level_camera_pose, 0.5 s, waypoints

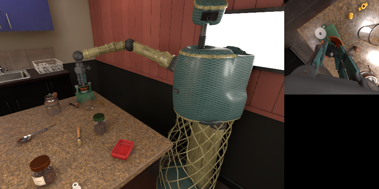R -534 463 1290, 0 100 0, -8 0 -100, 33. Base. Camera 637, 0 41 91, 100 0 0
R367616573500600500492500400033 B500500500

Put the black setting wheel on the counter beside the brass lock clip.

R366615573500600500530500404000
